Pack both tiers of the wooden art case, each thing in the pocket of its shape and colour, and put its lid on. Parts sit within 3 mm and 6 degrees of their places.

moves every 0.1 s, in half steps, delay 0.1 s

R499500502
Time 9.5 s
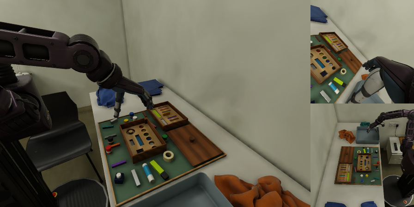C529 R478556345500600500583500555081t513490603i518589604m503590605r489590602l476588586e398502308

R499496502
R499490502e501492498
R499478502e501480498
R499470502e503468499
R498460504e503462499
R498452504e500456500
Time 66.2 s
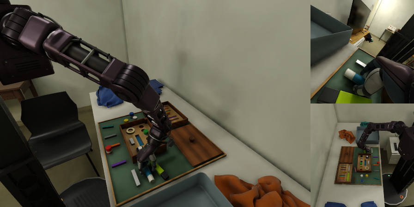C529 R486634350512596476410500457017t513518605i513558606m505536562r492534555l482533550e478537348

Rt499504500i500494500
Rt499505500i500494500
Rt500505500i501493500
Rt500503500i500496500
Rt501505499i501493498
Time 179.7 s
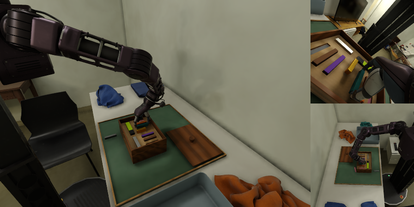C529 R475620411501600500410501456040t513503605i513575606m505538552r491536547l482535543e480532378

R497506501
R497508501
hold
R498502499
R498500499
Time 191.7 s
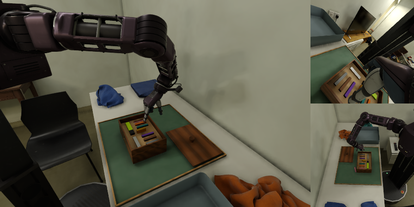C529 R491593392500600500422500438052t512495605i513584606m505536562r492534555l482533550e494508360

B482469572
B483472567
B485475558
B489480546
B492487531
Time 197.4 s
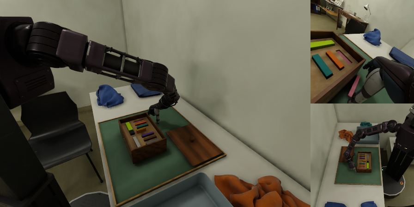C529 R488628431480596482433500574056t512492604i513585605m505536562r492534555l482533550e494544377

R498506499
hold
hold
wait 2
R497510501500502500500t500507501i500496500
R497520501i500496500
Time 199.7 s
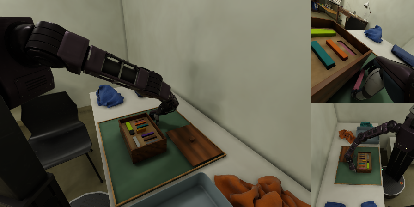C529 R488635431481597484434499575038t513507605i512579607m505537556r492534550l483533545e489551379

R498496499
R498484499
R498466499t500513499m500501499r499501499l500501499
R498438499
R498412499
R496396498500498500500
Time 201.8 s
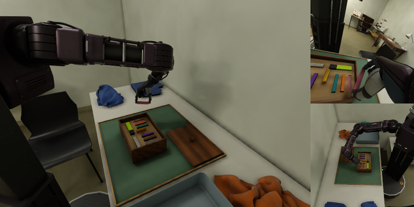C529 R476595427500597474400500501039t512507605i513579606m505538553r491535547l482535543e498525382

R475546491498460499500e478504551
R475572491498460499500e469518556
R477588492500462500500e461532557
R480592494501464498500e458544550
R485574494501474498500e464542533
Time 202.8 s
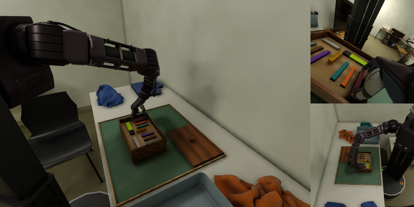C529 R470620424511597476410500457039t512507605i513579606m505538553r491535547l482535543e486535398

hold
R500502500501502498500
R500504500
R501506498
R498506499
R498506499
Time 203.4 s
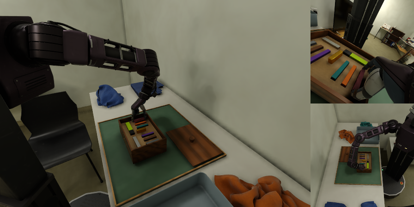C529 R470621424511597477410501457039t512507605i513579606m505538553r491535547l482535543e486535398

R498504499
R498502499
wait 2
Rt501506500i500494501
R498498499t500501500i500500501
Rt500498500i500502500
hold
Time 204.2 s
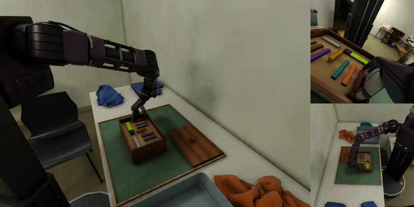C529 R470621425512597477410501457040t513506605i513580606m505538553r491535547l482535543e486536398

hold
hold
hold
R498488499
R496478498
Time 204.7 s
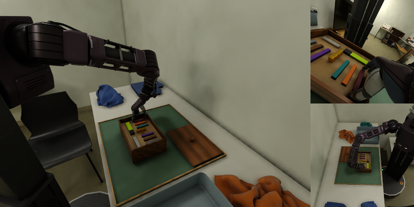C529 R470621425511597477410500457042t513505605i513581606m505538553r491535547l482535543e486536398

R498474499t500495500i500499500m500500502r500500501l500500501
R498478499t500494500i500498500m500499505r500500503
Ri500499499m500500505r500499503l500498504
R498494499i500501499m500500505r500499506l500499503
Rt500499500m500500504r500499504l501499505
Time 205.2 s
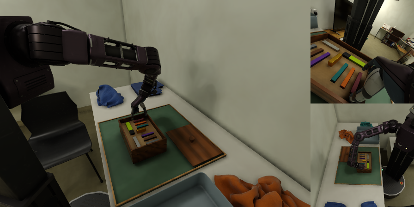C529 R470617425512597477410501457046t512499605i513579606m505537558r492535550l482534546e488533397

Rm500499504r500500503l501499503
Rr500500502
R499492497t500511500i500489500m500500501r500500502l500500501
R505480496l500500501
R513470493t500507500i500494500
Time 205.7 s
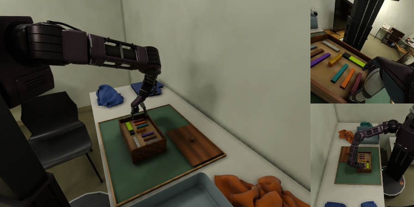C529 R470616424511597477410501457039t512503605i513574606m505536562r492534555l482533549e488533397

R522468489t500503500i500497500e516474490
R529476484e514472494
R534488482e511480492
R537496481t500499500
R537498481t500505499i500494499m500500499r500500499l500500499
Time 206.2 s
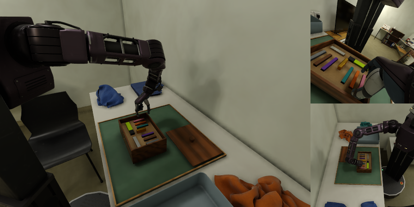C529 R477610421511597477410501457031t512509605i513569606m505537562r492534555l482533550e492527394

R537500481t500500499i500499500m500500501r500499500l501500500
R539500482t500507499i500494499m500500499r500500499l500500499
R537500481t500499500i500503500m500500501r500500501l500500501
R537498481e505496494
R537498481e504492497
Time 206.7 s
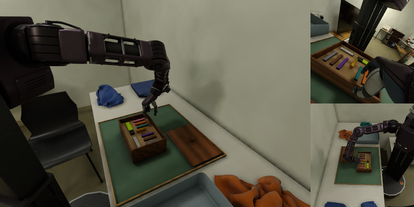C529 R487611417511597477410500457026t512512604i513566605m505537562r492534555l482533550e494527390

R538498484e501490503
R539498482500504500500e502494496
R539498482503510499500e506498492
R537498481504520500500
R534498482506530501500
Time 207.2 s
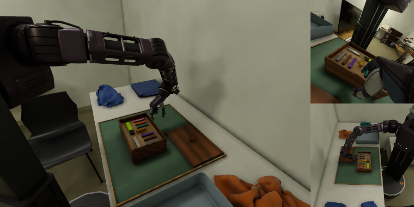C529 R498610413510597477408501462029t512511604i513568605m505537563r492534556l482533550e495525389

R532498483506538501500
R528500485508540502500
R523500487508540502500
R520498488509538500500
R517498489509538500500
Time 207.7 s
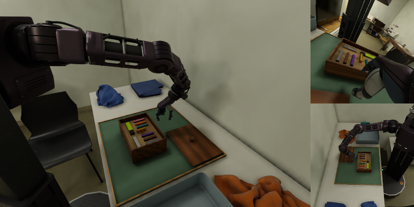C529 R506610409501598482400500497029t512510604i513568605m505537563r492534556l482533550e499526379

R517498489510538498500
R517498489510540498500
R517498489510540498500
R517498489508540497500e509502448
R517498489508538497500e508504450
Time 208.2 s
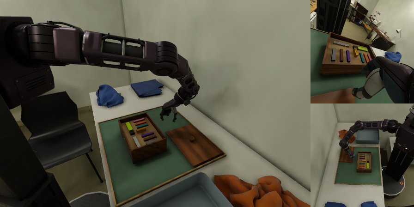C529 R511610407497600490405500532029t512510604i513568605m505537563r492534556l482533550e502526367

R517498489509538496500
R517498489509540496500
R516498490507540495500
R516498490507540495500
R516500490507538495500
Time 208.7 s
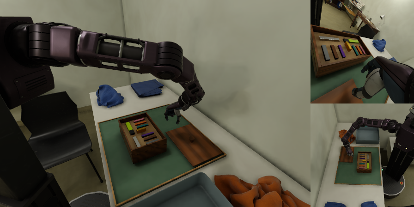C529 R515610405499600497419501559029t512510604i513568605m505537563r492534556l482533550e504524357

R516498490507538495500
R516498490506538492500
R516498490506540492500
R514500491505536494500
R513498493504532493500
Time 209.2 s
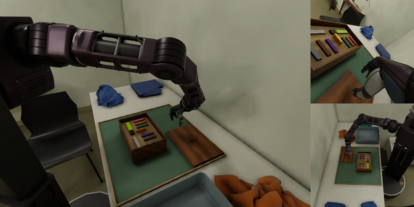C529 R521610402505600503447500585029t512510604i513568605m505537563r492534556l482533550e504520346

R510498494503528495500
R507498495503524495500
R506500497502518496500
R504500497502512496500
R505498498502512496500
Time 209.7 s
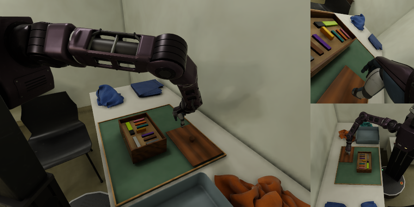C529 R523610401509600503464501593029t512510604i513568605m505537563r492534556l482533550e503518342

R503498499502510496500
R503498499503508499500
R501500498503506499500
R501500498501508498500
R503498499499510497500
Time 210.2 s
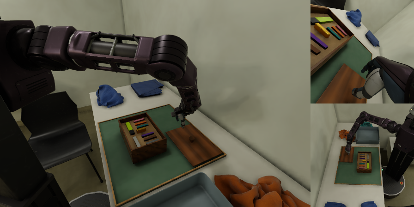C529 R524610400511599503471500596029t512510604i513568605m505537563r492534556l482533550e503518340

R502498501501510498500
R500498500501510498500
R503498499501510498500
R504500497501510498500e502490510
R504498497501510498500e501490507
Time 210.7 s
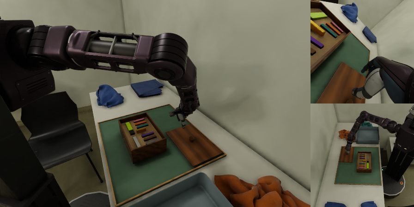C529 R526610400513599502479501598029t512510604i513568605m505537563r492534556l482533550e503518339

R504498500502516496500e501490503
R507500495501524494500e498496495
R511500492499528493500e498496490
R513498493499526493500e497496492
R509498496501522494500e500498496
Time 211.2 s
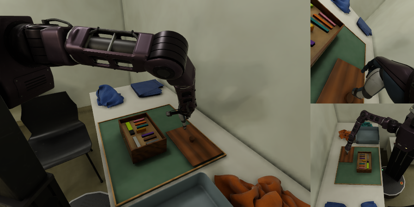C529 R528611398517599499497501600029t512510604i513568605m505537563r492534556l482533550e503516338

R508498497500518496500e499498497
R506496497500518496500e501496503
R514504494498526495500
R523518490497534492500e472578442
R518516496496528491500e502516505
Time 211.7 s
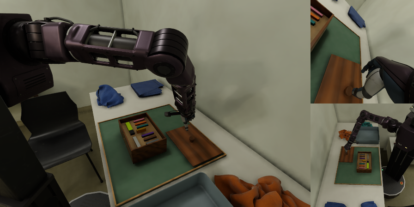C529 R532612397520598497515500599029t512510604i513568605m505537563r492534556l482533550e503515339

Re463606415
Re464590418
Re462588413
Re462590413
Re462590413
Re462590413
Re462590413
Re462590413
Re462590413
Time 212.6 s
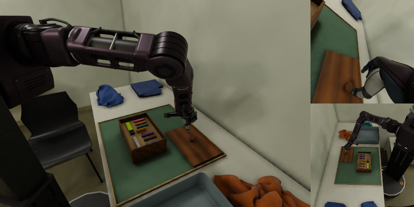C529 R534614396523597494524500597029t512510604i513568605m505537563r492534556l482533550e503517340

Re462590413
R496494503e462590413
Re462590413
Re462590413
Re462590413
Re462590413
Re462590413
Re462590413
Re462590413
Re499502497
Re500502500
R501506498498502499500
R512526495498506499500
R519544494499510497500
R516550495499510497500
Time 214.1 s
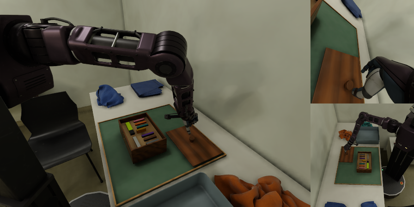C529 R536617395523597493527501596029t512510604i513568605m505537563r492534556l482533550e504517344

R512542495
R506530497e497530514
hold
R499502497
hold
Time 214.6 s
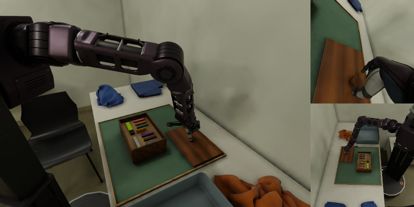C529 R539625394523597492530501595029t512510604i513568605m505537563r492534556l482533550e504523351

R497498501
Rt500504500i500496500
R497510501500504500500t500506500i500495500
R499522502501506498500i500495500
R498526504t500504500i500495500
R498518504499502497500t500504500i500495500e495518509
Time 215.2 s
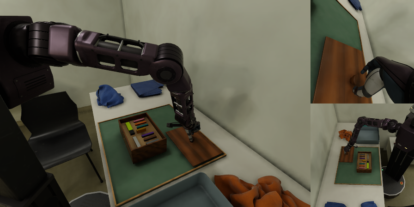C529 R539628394524597492533500595022t512516604i513564605m505537563r492534556l482533550e503526354

R497508501i500496500e497512501
R496502498500502500500t500504500i500495500e499508497
Rt500504500i500496500
R497498501t500504500i500495500
Rt500501500i499500500
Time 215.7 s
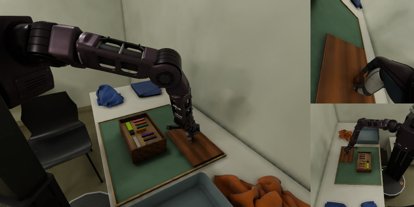C529 R539631394524597491533500594015t513520604i513558605m505537563r492534556l482533550e503528354

Rt500504499i500495499m500500499r500500499l500500499
Rt501509497i501490497m500500497r500500497l501500498
Rt501514496i502486496
Rt501513497m500500497l501500498
R497488501t501513497m500500497r500500498l501500498
R497464501r500500498
R497444501m500500497r500500498l500500498
R497434501r500500498l500500498
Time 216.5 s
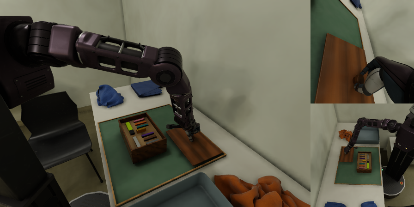C529 R539628394524597491534500594012t513521604i513556605m505537558r492534552l483533547e503526352

R497436501
R497444501m500500498r500500498l500500498
R495466502
hold
R497494501t500513497m500501498r500501498l500501499
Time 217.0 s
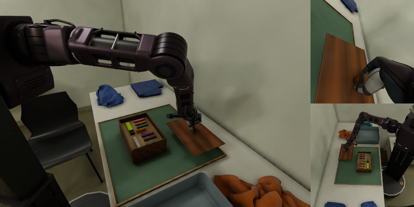C529 R539615394524597492534500594012t513521604i513556605m505537555r492534549l482533544e503517342

hold
hold
R497496501
hold
Rr499501499l500501499
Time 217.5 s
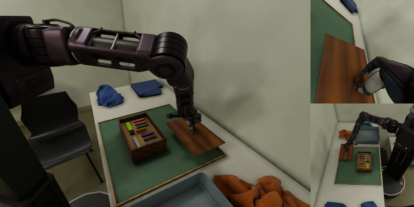C529 R539615394524597492533500594013t512522604i513556605m505538553r492534548l482534543e503517342

hold
hold
hold
hold
hold
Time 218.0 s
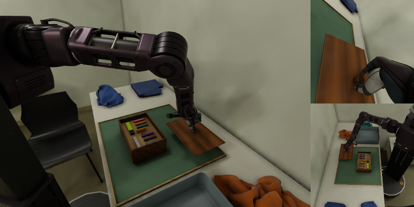C529 R539615394524597492533500594013t512522604i513556605m505538553r491535547l482535543e503517342

hold
hold
hold
R497486501e499490502
R497470501e499474502
R497452501e500456500
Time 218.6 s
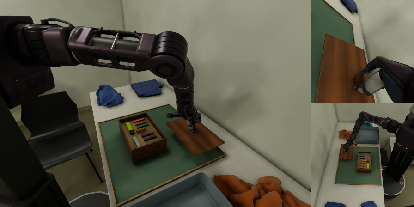C529 R539614394524597492533500594013t512522604i513556605m505538553r491535547l482535543e503517342

R496442500e499450493
R496434500e498450487
R497436501e498452487
R497442501e500452496
R496448503e500454500
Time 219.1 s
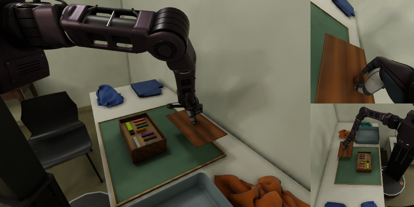C529 R539601394524597493533498594013t512522604i513556605m505538553r491535547l482535543e503504341

R496454503e501454507
R496466500e502460513
R496482500
R497494501
hold
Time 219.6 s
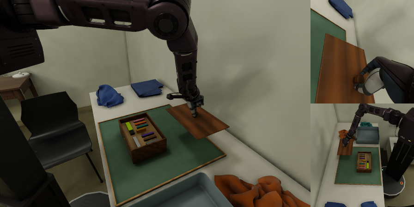C529 R539592394524597491534500594013t512522604i513556605m505538553r491535547l482535543e504494343

hold
hold
hold
R497496501
R497498501e502492514
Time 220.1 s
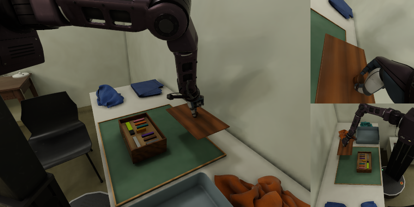C529 R539592394524597491534500594013t512522604i513556605m505538553r491535547l482535543e504495343

Re502486526
Re501484532
Re501484532
R496496500e499486531
Re499488529
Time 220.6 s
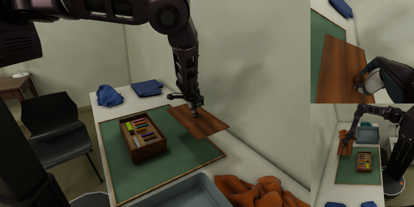C529 R539592394524597491533500594013t512522604i513556605m505538553r491535547l482535543e504492348

Re498492521
R496496503e497494514
Re498498508
hold
hold
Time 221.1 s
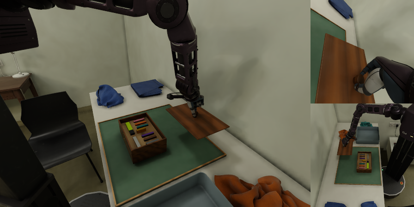C529 R539592395524597491533500594013t512522604i513556605m505538553r491535547l482535543e503490353

R496496500
R488496496
R477498492
R463502489
R448504487e499500479
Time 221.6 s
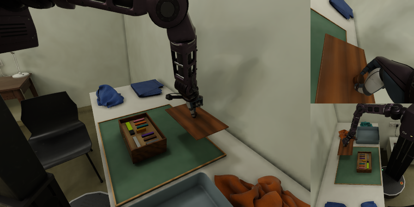C529 R537593393524597491534500594013t512522604i513556605m505538553r491535547l482535543e504489352

R437506487e499504477
R428508487e498504478
R420510490e498508495
R413514493e497514501
R411516501
